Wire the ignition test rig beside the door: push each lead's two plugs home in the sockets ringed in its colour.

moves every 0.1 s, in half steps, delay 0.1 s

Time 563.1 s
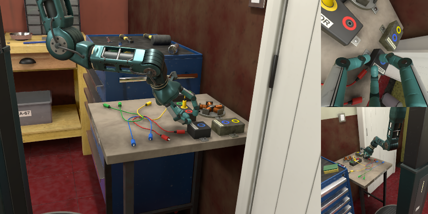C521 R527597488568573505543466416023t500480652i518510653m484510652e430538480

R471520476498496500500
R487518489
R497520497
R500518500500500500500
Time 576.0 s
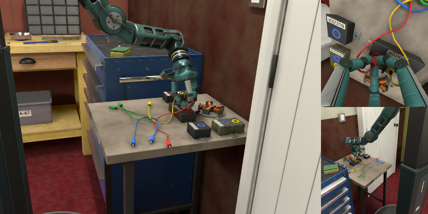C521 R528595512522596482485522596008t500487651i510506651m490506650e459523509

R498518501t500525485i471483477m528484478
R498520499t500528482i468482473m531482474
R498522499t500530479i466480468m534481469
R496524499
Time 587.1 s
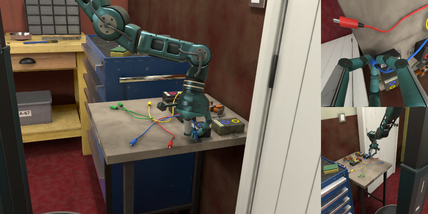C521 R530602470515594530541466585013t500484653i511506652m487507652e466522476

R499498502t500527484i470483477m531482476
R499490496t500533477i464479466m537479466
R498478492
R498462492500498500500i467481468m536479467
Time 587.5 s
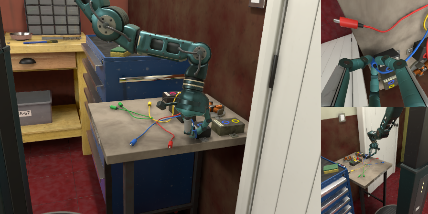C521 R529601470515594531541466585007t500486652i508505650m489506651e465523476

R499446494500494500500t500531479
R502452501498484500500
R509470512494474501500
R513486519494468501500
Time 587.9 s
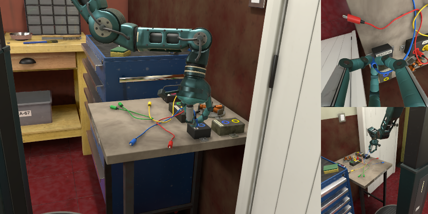C521 R529591469512594531533467588007t500486652i508505650m489506651e463524476

R514494523494466500500
R514496521494466500500
R512494522494466500500
R512494522494468500500
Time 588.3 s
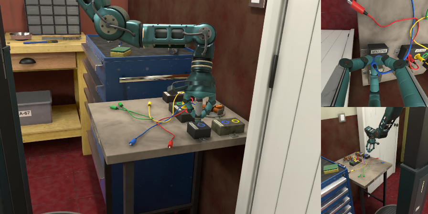C521 R532590474504596528509472595007t500486652i508505650m489506651e466523479

R512494522494468500500
R514496521494468500500
R514496521496468501500
R511498518496470501500
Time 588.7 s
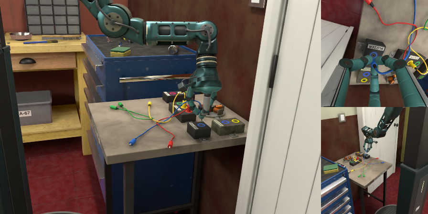C521 R535589479497597524485476596007t500486652i508505650m489506651e468521482

R508500514496476499500
R505502511496484499500
R504504509498488501500
R503504505500492500500
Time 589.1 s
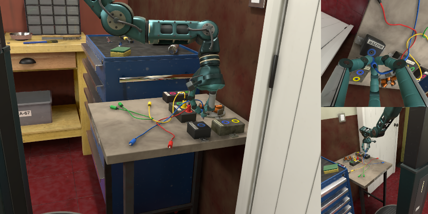C521 R536589481494598520470479593007t500486652i508505650m489506651e469520484

hold
hold
hold
R498508501502496506500
R498516501503490512500
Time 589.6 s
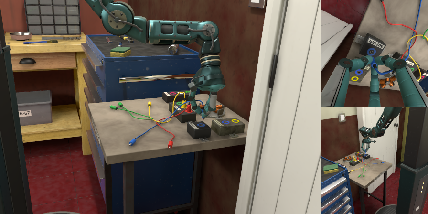C521 R537589482493598520467479592007t500486652i508505650m489506651e470520485

R499516498504488514500
R499516498501490512500
R498514501502494508500
R498510501
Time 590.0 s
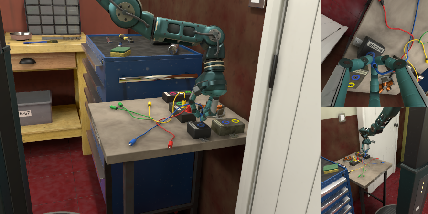C521 R536593482482596521463474589007t500486652i508504650m489506651e476513484

R498510501
R500510500
R500512500
R498516501
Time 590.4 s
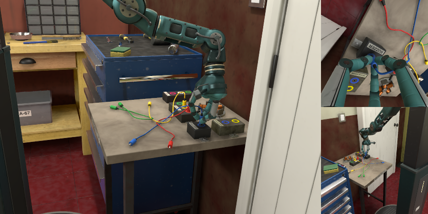C521 R536595482481596521462473589007t500486652i508504650m489506651e478511484

R498520501
R496524501498500501500
R496524501
R494526500
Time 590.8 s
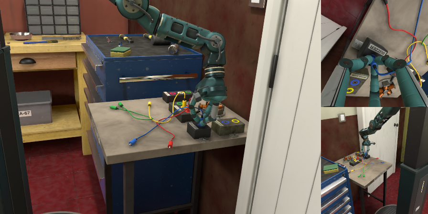C521 R536597482482596521462473589007t500487651i508504649m489506651e481508484

R494526500
R494526500
hold
hold
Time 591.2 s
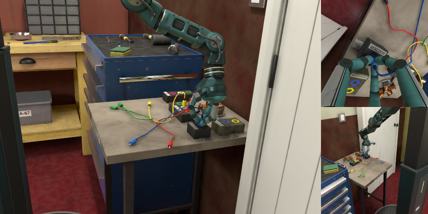C521 R536597482482596520462474589007t500487651i508505649m489506651e484504484

R498512499
R500500498
R499498498
hold
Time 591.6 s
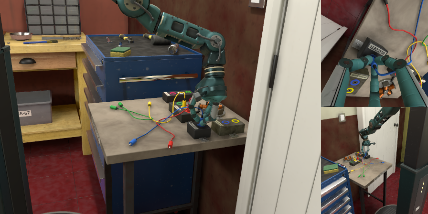C521 R536597482482596520462474589007t500487651i508504649m489506651e481508484

hold
hold
R500500500
hold
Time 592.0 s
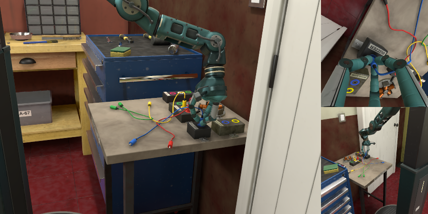C521 R536596482481596521462474589007t500486651i508504649m489506651e480509484

hold
Rt500527483i472484476m532482474
Rt500512494i487492492m515491491
Rt500499500i500500501m501500500
R500500500i501500500m499500500
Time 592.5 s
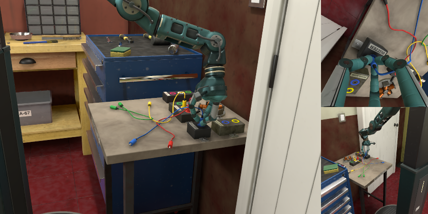C521 R536596482481596521462474589008t500486652i508505650m489507651e480509484

Rt500499500i501501500m499501500
Rt500499499i501501499m499501499
Rt500498499i501501499m499501499
Ri501501499
hold
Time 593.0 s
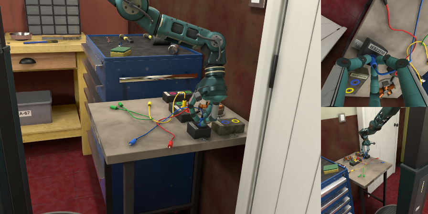C521 R536596482481596521462474589014t500482651i511506650m486508651e480509484

Rt500501500
R500496500t500500501i503502502m498501501
R500488500t500499501i504503502
R498480501502498499500i505503502m498501501
R496464501
